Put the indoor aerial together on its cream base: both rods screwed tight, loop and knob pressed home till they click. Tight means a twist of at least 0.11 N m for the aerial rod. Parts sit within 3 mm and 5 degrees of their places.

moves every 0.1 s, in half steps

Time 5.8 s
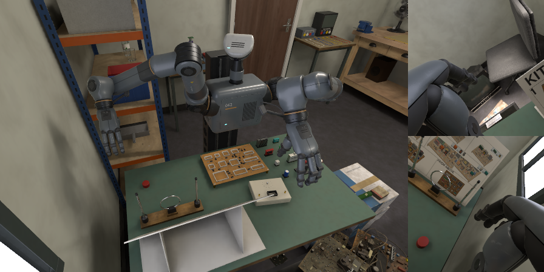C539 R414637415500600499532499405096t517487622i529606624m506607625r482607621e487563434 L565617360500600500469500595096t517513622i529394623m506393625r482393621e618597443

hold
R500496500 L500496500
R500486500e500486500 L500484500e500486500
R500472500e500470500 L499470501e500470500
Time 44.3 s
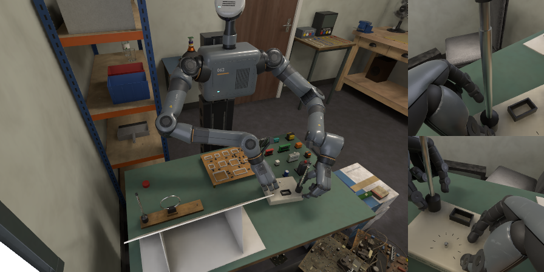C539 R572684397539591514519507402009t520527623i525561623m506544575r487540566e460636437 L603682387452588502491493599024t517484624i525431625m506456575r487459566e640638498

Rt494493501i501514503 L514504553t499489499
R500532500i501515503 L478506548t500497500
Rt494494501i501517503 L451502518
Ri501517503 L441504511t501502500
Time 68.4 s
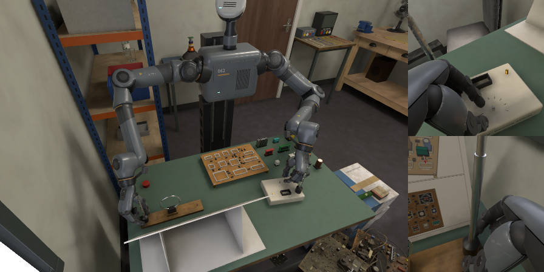C539 R440687362547588488463507407011t517528623i525567625m506544575r487540567e414599467 L588683405459591505486489598004t517468623i525440625m506456575r487460566e644640509

Rt500503500 L501528501
R500500500t501502499i500493498 L499524501
Rt501510497i499485497m500500497r500500498 L499530504
R500496497t501517495i498479494r500500497 L500532503i500498501
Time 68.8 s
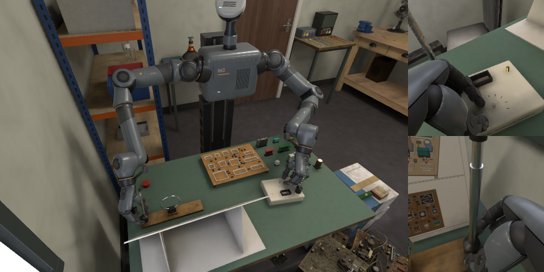C539 R440687362547588488463507407009t517529623i525566625m506544575r487540566e414599467 L588685404459591503486490599003t517468623i525440625m506456575r487460566e643641509

R501488499t502517495i498479493m500500497r500500497 Lt499500501
R501466499t503517495m500500497r500500497 Lt500498500i500502500
R500444500m500500497r500500497 Lt500493498i500506498m500500498r500500498
R497422516501498501500t505518494m500500497r500500497 L499532504t500491498i499507498m500500497r500500497
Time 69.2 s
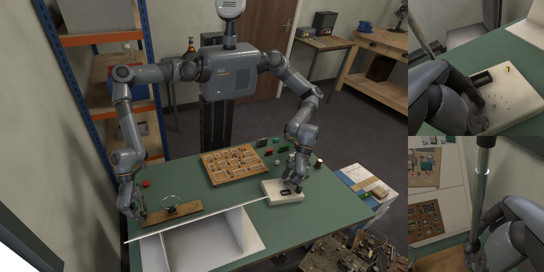C539 R440680362547588488463507407007t515530623i525564625m506544570r487541562e414593468 L589685404459591503487490599003t517469623i525441625m506456574r487460566e643641509

R496416534501496501500t504512497i499487496m500500497r500500497 Lt500493498i500505498m500500497r500500497
R510438549t504510497i499489496m500500497 Lt499500501i501494502m500500502r500500502
R521472557500498500500t504512497i499487496m500500497r500501497 Lt498502501
R530492559t504516495i499484494m500500497 L499530499
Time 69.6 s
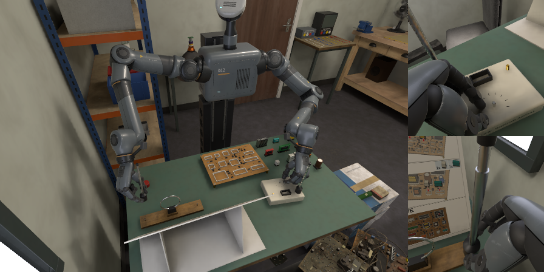C539 R441666373546588488464506407008t516529623i525564625m506544566r487541559e415577476 L589685405459591504487490599000t519466623i524444624m506456574r487460566e643641509

R550498561501496499500t504518495i499482494m500501498 Lt497503501i501494501
R570502560501494499500t504519494i499481493m500501498r500501499 Li501493501
R588504552 Lt497502501
R605504536501496499500r500501499 Lt496502501i500494502
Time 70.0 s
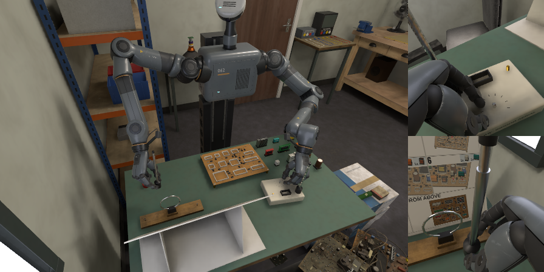C539 R455666387547588489466506406008t515530623i525563625m506545563r487542557e414572483 L589685404459591504487490599002t518467623i525441624m506456575r487460566e643641509

R617504523503494500500t504517495i498483494
R622506511503494500500t505519494i499482493 Li501494502
R622506502503494500500t504513496i499487495 Lt496503501
R624502497501494499500t503508498i499492497 Lt495503501
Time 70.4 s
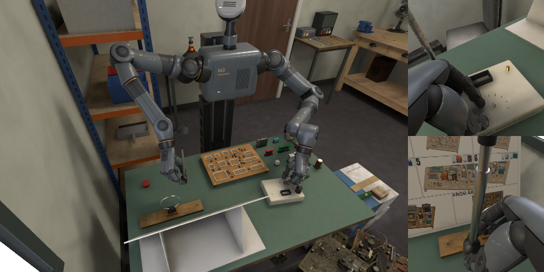C539 R481666391547588492470507405008t516529623i525563625m506545563r486543556e414578476 L589685404459591504487490599002t518467624i525441624m506456575r487460566e643641509

R621502494t503508498i499492498
R621504491500496500500t503509498i499491498e523558421
R624502491500494500500t503508498i499491498e533554416 Li500494502
R623502493
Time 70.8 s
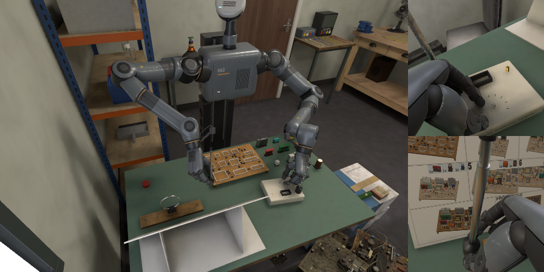C539 R507666390548588493474507404009t517529623i525564625m506545563r486543556e419590460 L588685404459591504487490599003t517468624i525439625m506456575r487460566e643640509

R623504495501496501500t502508498 Lt495503500
R623502495
R622502497500496500500e577550424
R623502501501496499500e586540429
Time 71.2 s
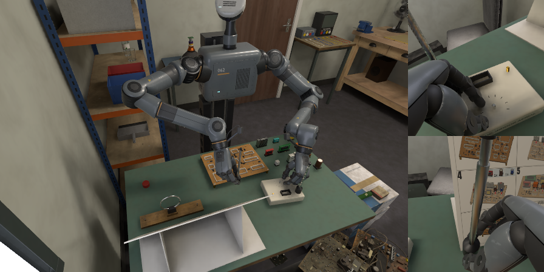C539 R534666390548588495476507403009t517529623i525564625m506545563r486543556e433603442 L588685404459591503486490599004t517468624i525440625m506456575r487460566e643640509

R619506503501496499500 Li500493501
R616512506500496500500t501509498i499490497
R605522498500496500500t501511497i499488496
R584534479500496500500t502513496i499486495e576530472
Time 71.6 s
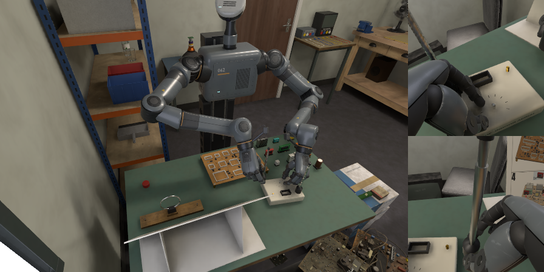C539 R559668392548588496479507402009t516529623i525564625m506545563r486543556e452612431 L588685404459591503486490599004t517468624i525439625m506456575r487460566e643641509

R562544467t503515496i499485495e561526483
R544542464t503517495i498483494e546522491
R527532470t503519494i498482493e528514496
R510518482
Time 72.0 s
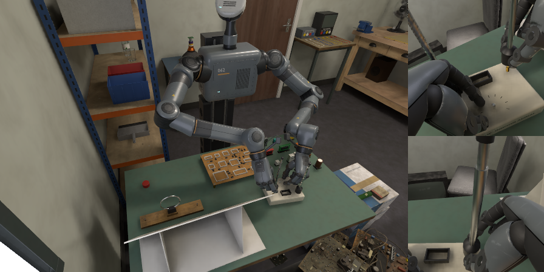C539 R569675386548588497480507402008t515529623i525563625m506545563r486543556e464616428 L588685404459591504486490599004t517468624i525439625m506456575r487460566e643641509

Rt504516495i499484494
Rt504510498i499490497
Rt504508499i499492498
hold
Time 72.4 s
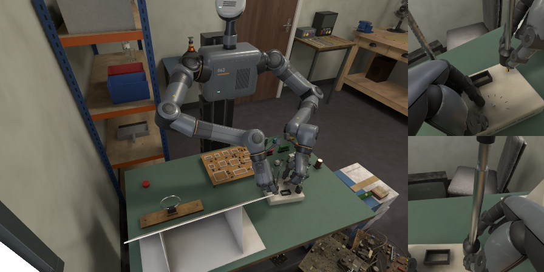C539 R569676385548588496480507402009t516528623i525563625m506545563r486543556e464616428 L588685404459591504486490599004t517468624i525439625m506456575r487460566e643641509

hold
R502506491i499491497 Lt494503500
hold
R502506491
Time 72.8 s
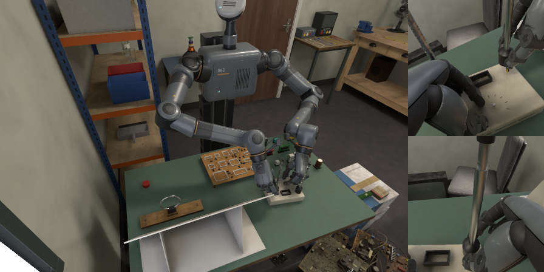C539 R569676385548588497480507402009t517528624i525563625m506545563r486543556e464617428 L588685404459591503486490599004t517468623i525439625m506456575r487460566e643641509

hold
hold
R496506496506500500500
R493510496511502499500 L500532503504500498500t494503501
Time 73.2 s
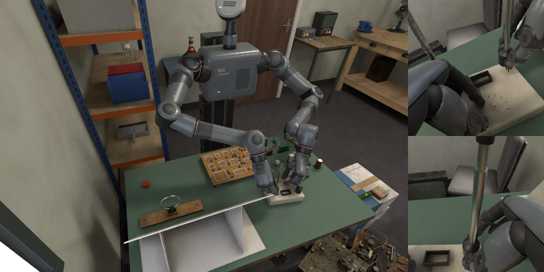C539 R569677385548588498480508402009t517528624i525563625m506545563r486543556e464616428 L588685404459591503486490599004t517468623i525439625m506456575r487460566e643641509

R496512496
R500512494
R503512494 L502534504
R503512494 Li500495501
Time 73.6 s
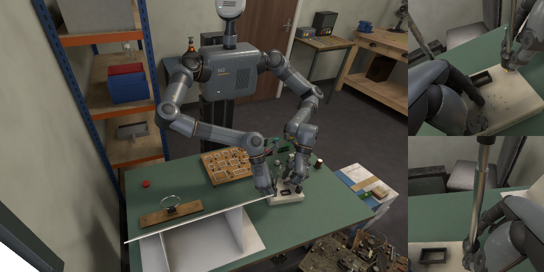C539 R568679385548588500480511403009t517528624i525563625m506545563r486543556e463617428 L588685404459591504486490599004t516468624i525438625m506456575r487460566e643641508

R501516496
R501518496 Lt495503500i500496501
R501518496
R501522496t500511497i499490497
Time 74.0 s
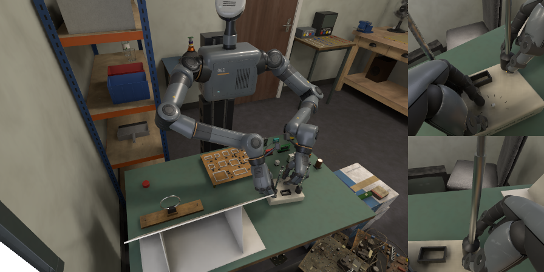C539 R568681385548588500480511403009t517528624i525563625m506545563r486543556e464618428 L588685404459591504486490599004t516468624i525438625m506456575r487460566e643641508

R501514496501500501500t500509498i499492498
R501506496 Li500497502
Rt501511497i499491497
Rt502513496i499489496
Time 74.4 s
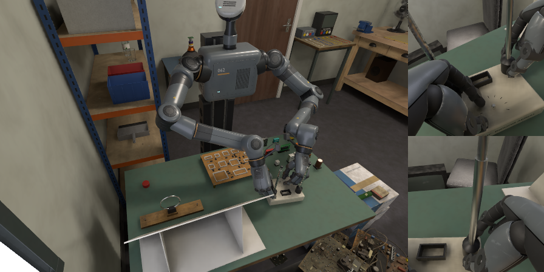C539 R568682385548588500480511403009t516528624i525562625m506545563r486543556e464619428 L588685404459591503486490599004t516469624i525440625m506456575r487460566e643641509

Rt501511497i499491497 Lt496502501
R503502497497500500500t501504499i500497499 Li500495501
R504500496492500500500t500499500i500501500
R508500485493500499500t500498500i500501500 Lt496502500i500495500
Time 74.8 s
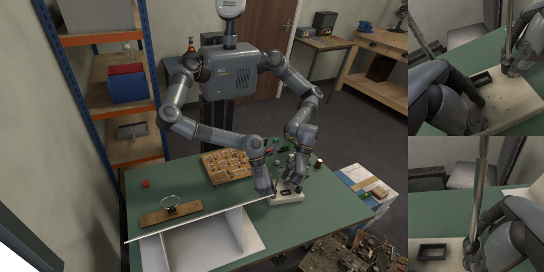C539 R568682385548588498480508402010t516527624i525563624m506545563r486543556e464620429 L588685404459591503486490599004t516468624i525439626m506456575r487460566e643641509

R516500474t500498500i500502500
R528502463t501499500i500503500e529494491
R535502464t502501499i500504500
R523502510t502504499 Li500498500
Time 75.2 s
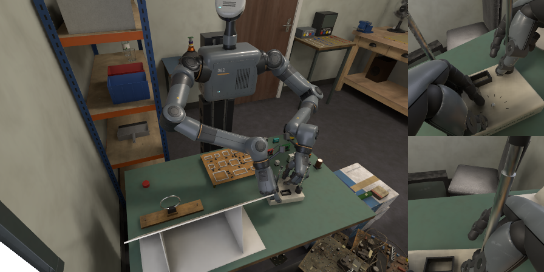C539 R573682380548588496480507402019t515520624i525566624m506545563r486543556e469619427 L588685404459591504486490599004t517467624i525437625m506456575r487460566e643641508

R506500556 Lt496504500
R478502545t501502500m500499502r500499502
R454504509i500501500m500499507r500499505e456488506 Li500499501
R445506507r500499505
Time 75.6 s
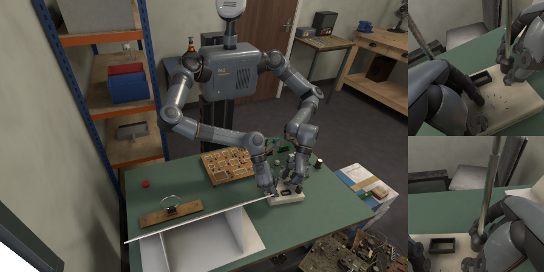C539 R570681388549587496480507402019t517523623i526574626m506544566r487542558e464620429 L588685404459591504487490599005t517468623i525438625m506456575r487460566e643641508

R449506518501500501500i499493499r500499504
R472502480i499492499
R499502432m500500502r500499502
R533504443i500500501m500500503r500500503e539494487 Lt496502501
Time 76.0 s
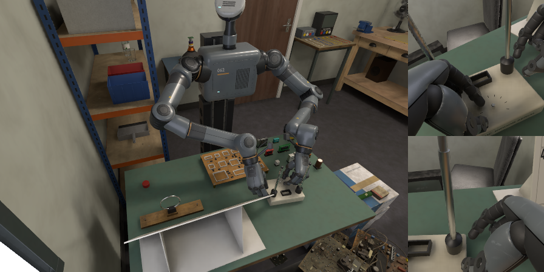C539 R563682384548588496480507402015t517524623i525567625m506544570r487541562e459619430 L588685404459591503486491599005t517469623i525439625m506456575r487460566e643641509

R556504480i500501500m500500503r500500503
R556502486i500501500m500500503r500500503 Li500498501
R551502476t506504501 Lt496501501
R530502511t507508500m500500501
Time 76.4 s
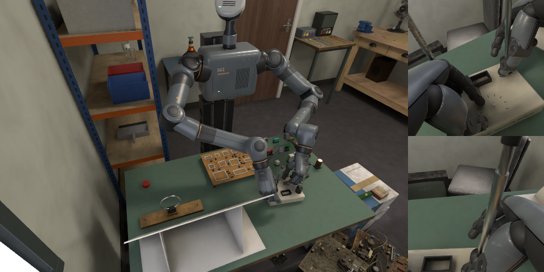C539 R572682381548588497480507402022t514517624i525568625m506544574r487540566e469620428 L588685404459591503486490599004t517468624i525438625m506456575r487460566e643641509

R504502558t504508499e489506503 Lt496503500
R477504546t502504499e472498504 Li500499500
R455504516t499500500e456492506 Li500499500
R445506510
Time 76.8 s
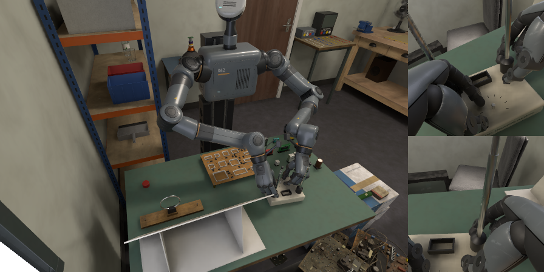C539 R570681388549587496480506402017t518526623i526575626m506544575r487540566e464619428 L588685404459591503486490599004t517468624i525439625m506456575r487460566e643641509

R447506520i499493499
R469504480t499499500i499491498 L499532507i500499501
R499504432i500496499e511488494
R534504445i500499500 L500534506
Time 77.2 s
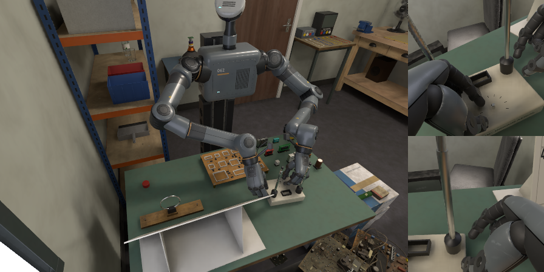C539 R563682383548588496480507402015t517524623i525567624m506544574r487540566e459618429 L588685404459591503486491599004t517468624i525439625m506456575r487460566e643641509

R554504482i500501501 Lt497501500
R556502489 Li500499500
R551500479t506503500i500501500
R529500513t507507500
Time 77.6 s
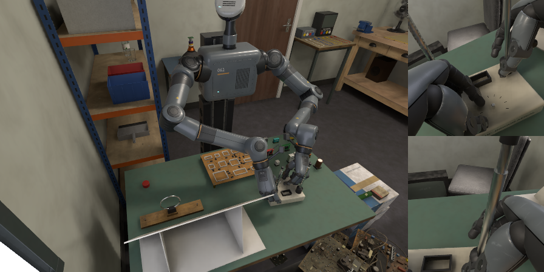C539 R573681380548588497480507402020t515519624i525568625m506544574r487540566e469620428 L588685404459591503486491599004t517468623i525439625m506456575r487460566e643641509

R504504558t504507500e490502502
R475504548t502503500
R454502515t499500500
R444504508 Lt497500501
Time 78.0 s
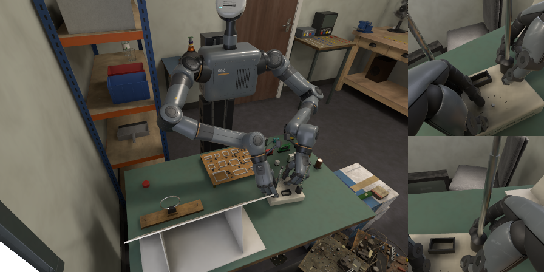C539 R570681388549587496480506402018t518525624i526576626m506544575r487540566e464619428 L588685404459591503486490599004t517469623i525439625m506456575r487460566e643641509

R449506518i499492499
R472504480t499499500i499491499
R499504432e512488492
R533506443i500499500 L502534504i500501500
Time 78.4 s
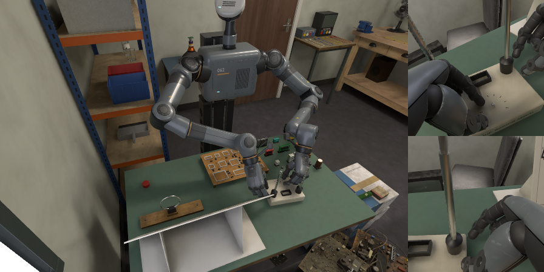C539 R563681383548588496480507402015t517524624i525567625m506544574r487540566e459618429 L588685404459591503486490599003t517467624i525438625m506456575r487460566e643641508

R554506482i500501500 Li500502500
R556502486 Lt497502500
R550500478t506504500i500501500
R529502513t507508500i500501500e518502498
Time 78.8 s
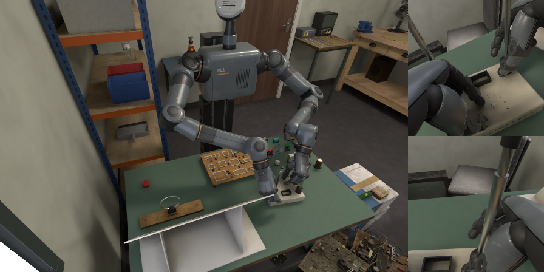C539 R573681380548588497480507402020t515519624i525568625m506544574r487540566e469620428 L588685404459591503486490599004t517468624i525439625m506456575r487460566e643641508

R504502561t505508499e493502502 Li500502499
R477502549t502504499
R455504516t499500500 Lt497501500
R445506510
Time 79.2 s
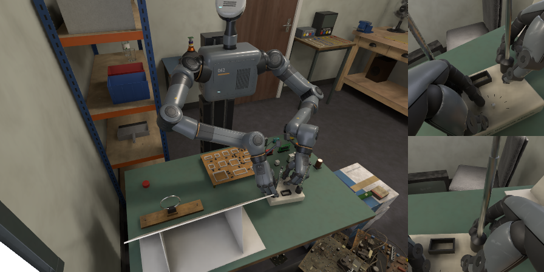C539 R570681388549587496480506402017t518526623i526575626m506544574r487540566e464619428 L588685404459591504487490599004t517468624i525439625m506456575r487460566e643641508

R447508525i499493499
R470504524t499499500i499491499 Lt496501500
hold
Ri500499500
